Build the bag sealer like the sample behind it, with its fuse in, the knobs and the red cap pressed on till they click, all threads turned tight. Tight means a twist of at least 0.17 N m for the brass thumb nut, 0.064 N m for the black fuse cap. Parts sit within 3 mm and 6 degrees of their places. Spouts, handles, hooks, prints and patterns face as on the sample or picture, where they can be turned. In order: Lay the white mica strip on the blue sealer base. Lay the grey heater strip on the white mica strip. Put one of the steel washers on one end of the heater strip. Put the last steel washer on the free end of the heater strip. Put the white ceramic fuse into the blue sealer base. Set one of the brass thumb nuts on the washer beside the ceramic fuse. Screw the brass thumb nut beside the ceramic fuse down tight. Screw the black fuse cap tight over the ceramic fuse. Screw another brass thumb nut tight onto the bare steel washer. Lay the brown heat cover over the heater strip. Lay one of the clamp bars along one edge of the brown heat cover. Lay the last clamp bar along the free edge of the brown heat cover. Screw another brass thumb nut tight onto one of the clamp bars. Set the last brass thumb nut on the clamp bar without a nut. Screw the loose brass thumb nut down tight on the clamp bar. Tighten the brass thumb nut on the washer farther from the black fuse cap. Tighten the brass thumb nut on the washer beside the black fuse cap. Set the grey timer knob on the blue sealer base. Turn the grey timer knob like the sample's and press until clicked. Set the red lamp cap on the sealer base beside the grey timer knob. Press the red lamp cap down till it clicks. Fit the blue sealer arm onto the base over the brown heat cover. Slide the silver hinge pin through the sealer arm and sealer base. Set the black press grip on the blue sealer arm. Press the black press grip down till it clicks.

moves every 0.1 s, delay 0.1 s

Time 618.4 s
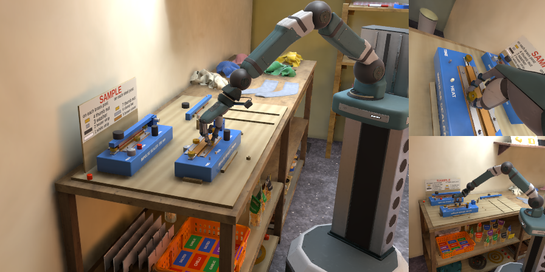C522 R507652618500600500407500463002t504534624i528557625m507544569e600548659

Rt512510498
Rt513510497i493490495
Rt514511496i494490495
Rt514512496i494489496
Rt513514496
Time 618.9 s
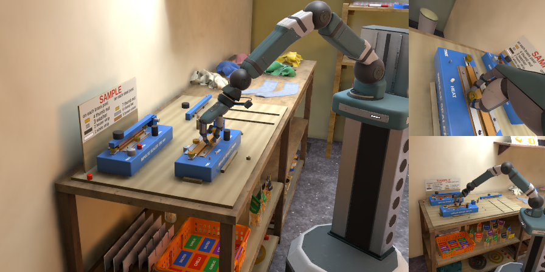C522 R507652618500600500407500463006t508531624i521560625m507544569e600548659

Rt512515496i497488496
Rt508514496
Rt507507498i499494498m500500501
Rt507498499i499503499
Rt507495500i499506500
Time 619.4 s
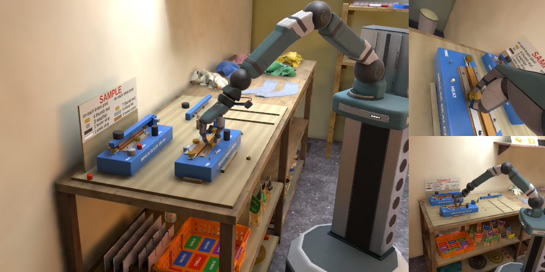C522 R507652618500600500407500463009t512529624i516562625m507544570e600548659

Rt504496500
hold
Rt499499500i500501500
Ri501501500
Ri500501500
Rt499500500m499499503
Rt498500500m499499504
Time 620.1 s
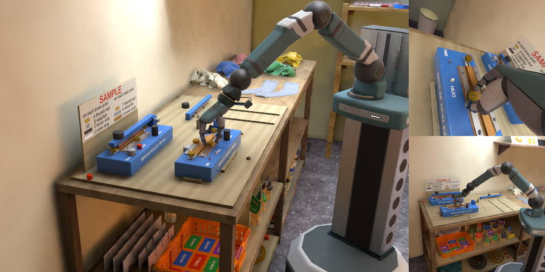C522 R507652618500600500407500463016t517525624i516568625m507544570e600548659

Ri500501500
R500500500503495501500
R501501499507489503500
R502501498509486504500
R502501498509486505500
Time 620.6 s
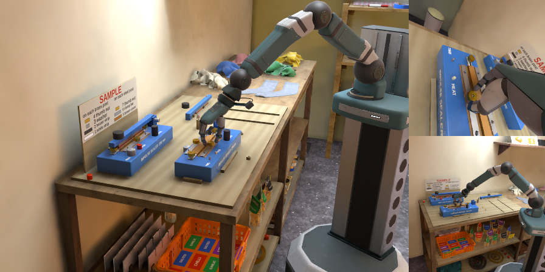C522 R507652618497600506411500454017t515525624i516569625m506543574e600548658

R501500499508487505500
R501500499508487505500
R501500499506491504500
hold
hold
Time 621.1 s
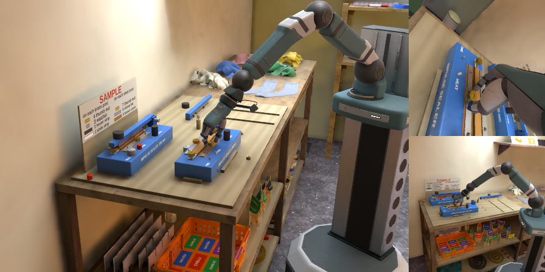C522 R508652618486598517423500437017t515525624i516569625m506543574e600548657

Rt500503500i499497500
Rt500505500i499496500
Ri499495500
Rt500504500i500495500
Rt500499500i500495500
Rt500501500i500498500
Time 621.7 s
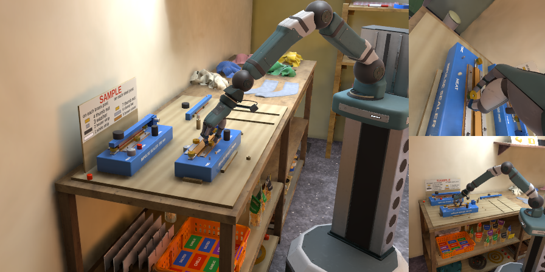C522 R508652618486598517423500437010t515529624i515565626m506543574e600548657

Rt501510497i502490497m500500499
Rt502518495i503483494m500500497
Rt502521493i503480492
Rm500500497
Rt502521493i504480493m500500497
Rm500500497
Rm500500497
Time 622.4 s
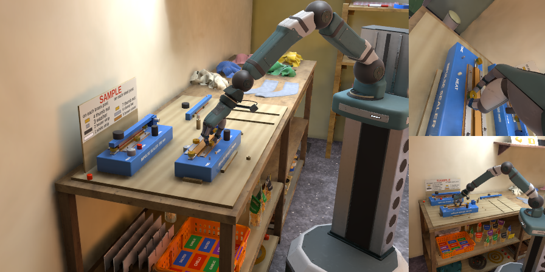C522 R507652618486598517422500437008t515530624i516563625m506543569e600548657

hold
R500500500497504498500i502479492m500500497
R499499500494509496500
R499499501493512495500m500500497
R499499501492513495500
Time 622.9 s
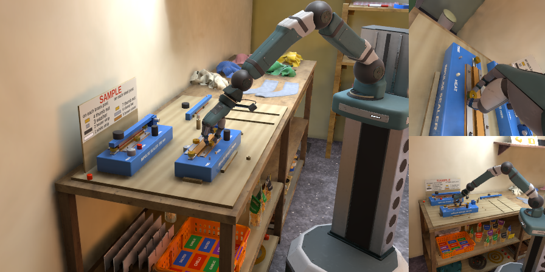C522 R507652618491599513417500444007t515530624i517563625m506544565e600548658

R499499501492514495500
R499499502491514496500t505521493m500501499
R499499502491513496500
R499499502492513497500
R499500503491513497500
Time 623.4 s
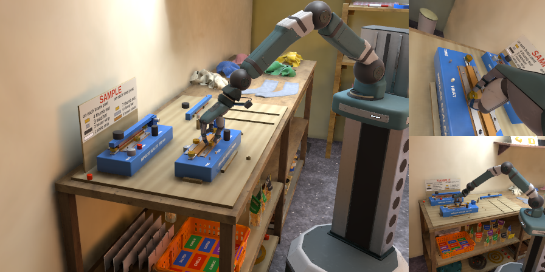C522 R507652618501600498406500466008t511531624i517562625m506544563e600548659

R499500503491514498500t509521493
R500500503491513498500
R500500503491512498500
R500500503494509499500t511521493i501480492
hold
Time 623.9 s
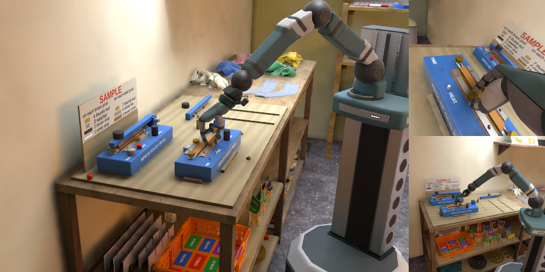C522 R507652618502598482401500488007t511531624i517562625m506544563e600547660

hold
hold
Rt511521493i503481493
Rt507513496i502488496
Rt501502500i500498500
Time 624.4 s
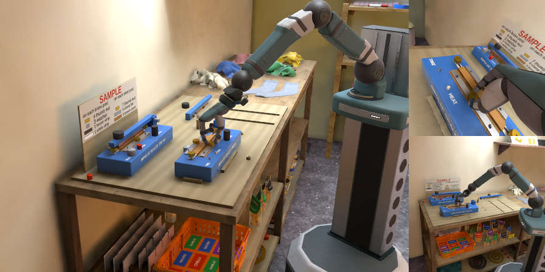C522 R507652618502598481401500489008t512530624i515563625m506544563e600547660

Rt500498500i500501500
Rt500496500i500503500
Rt501494500i500506500m500500502
Rt502495500i500506500m500499505
Rt502497500i499506500m500500506
Rt502499500m500500506
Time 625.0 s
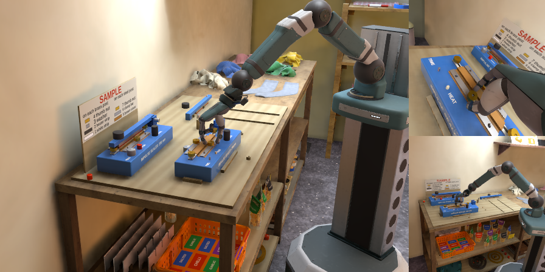C522 R507652618502598480401500489018t513524624i515569625m506544567e600547660

Rm500500506
Rm500499504
Rm500500502
Rm500500501
Ri500499500
R500500499501498500500t501501500i501498500
R500500499505494500500t501508499i501492499m500500499
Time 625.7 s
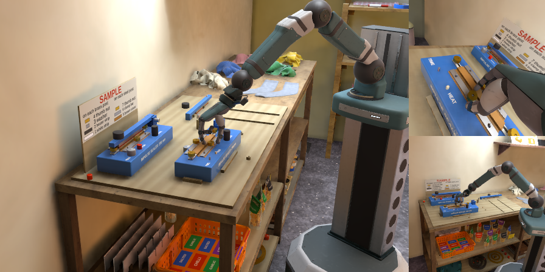C522 R507652619502598480401500489019t514523624i515572625m506543573e600547660

R500500498508489501500t502515496i502484496m500500497
R500499498509487502500t502520494i502480494m500500497
R500499498509487503500t500494501i499505501m500500502
R500499498509487503500t499492502i499507502m500500502
R500499498509487503500t498492502i499508502m500500502
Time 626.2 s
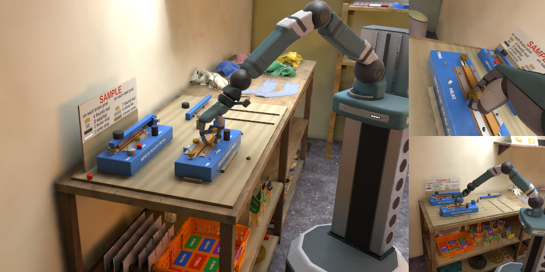C522 R507652618502600494404500472009t516530623i515564624m506543571e600548659

R501500498509487503500t499497501i500503501m500501501
R501501498509487504500i500501500
R502501498508487504500t500502500m500500501
R502501498508487505500i500499499
R502501498508487505500
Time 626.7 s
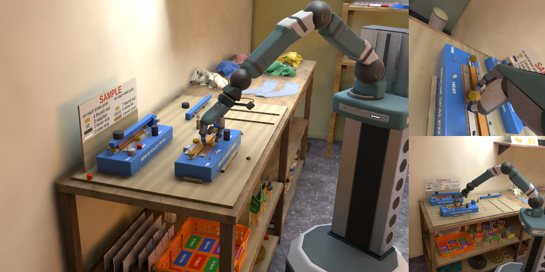C522 R507652618495599509414500449019t515523625i515571626m506544574e600548658

R501500499507489504500
hold
R500500500501499501500
hold
hold
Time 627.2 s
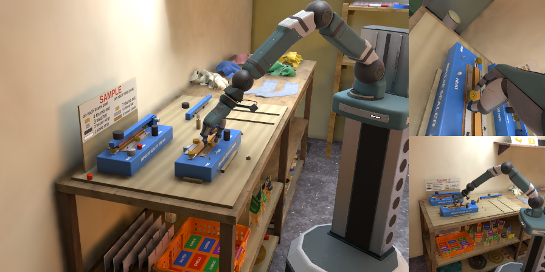C522 R508652618487598517422500437017t515524625i515570625m506543574e600548658

R500500500500500500500t500506499i500496500
hold
Rt500506500
Rt500499500i500496500
Ri500496500
Rt500503499i500498500
R500500500t501511497i501492497m500500498
Rt501512497i501491497m500500497
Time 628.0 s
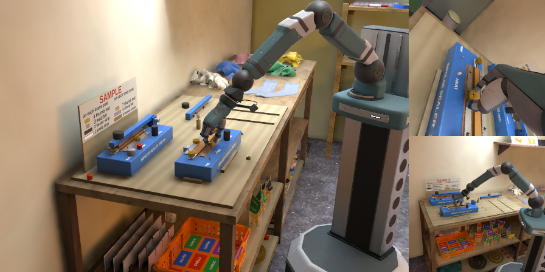C522 R507652618487598517422500437011t515528624i515565625m507543574e600548658

Rt501510498m500500497
Rt501510498m500500497
Rt501511498i502491498m500500497
Rt501511497m500500497
Ri502490497m500500497
R500500499499502499500t501512497i501489497m500500497
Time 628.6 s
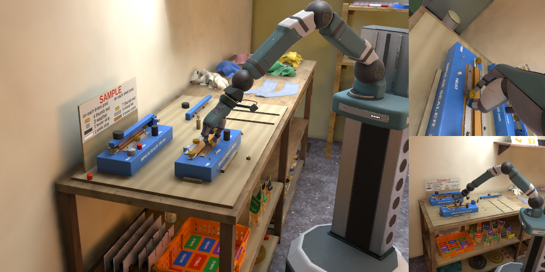C522 R507652618487598517422500437009t515530624i516565625m507544568e600548658

R499500499496507497500m500500497
R499499500493511496500t501514496i502488496m500500497
R499499501492513495500t502516495i502486496
R499499501492513495500t503518494i503485495m500501498
R499499501492513496500t503513496i502489497
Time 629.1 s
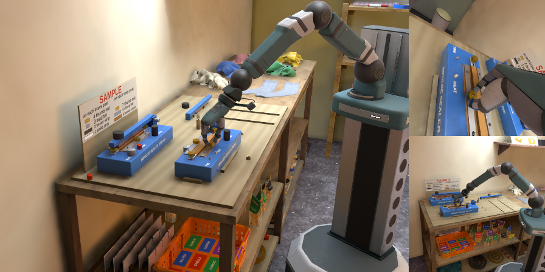C522 R507652618495600509413500451008t514530624i516564625m507544564e600548658

R499499501491513497500t503509498i501493498
R499500502491513497500t504511497i500491497m500501499
R499500502491513497500t504510498i500492498
R499500502491513497500
R499500502491513497500t505513497i501491498
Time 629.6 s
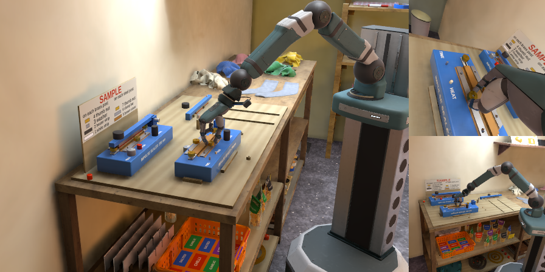C522 R507652618502600493404500473009t513530624i516563625m507545562e600548659

R500500502491513498500t506515495i502489496
R500500502492511499500t507517495i502487496
R500500502t508519494i502484495
R499500501499502500500t508520493i502482493
R499500501
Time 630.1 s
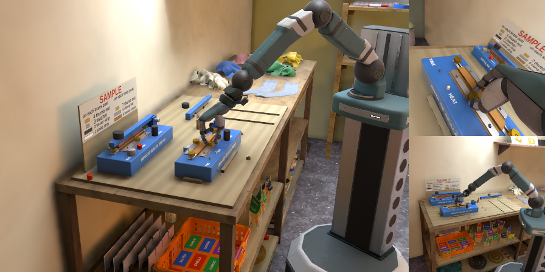C522 R507652618502598480401500489008t512531624i516563625m507545562e600547660

Rt509521493i502483494
Rt506513497i501490497
Rt501502500i500498500
Rt500498500i500502500
Rt500497500i500504500
Rt501497500i500504500
hold
Rt501497500i500501500m500499503
Rt502497500i499501500m500499506
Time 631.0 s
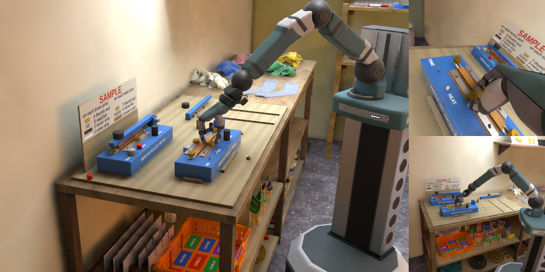C522 R507652618502598480401500490015t512527624i516568625m507545562e600547660

Rt502498500i499501500
Rt502499500i499502500m500500506
Rt502500500m499500506
Rm499499505
Rt501500500
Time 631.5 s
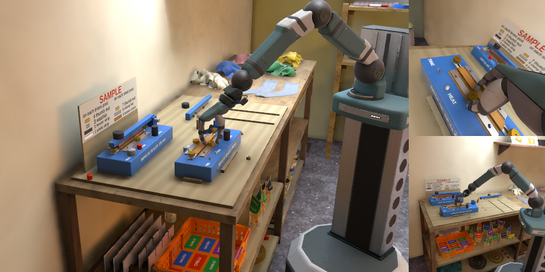C522 R507652618502598480401500490018t514524624i515570625m507544571e600547660

hold
hold
R500498500t500499500
R500496500
R500493500
R500491499
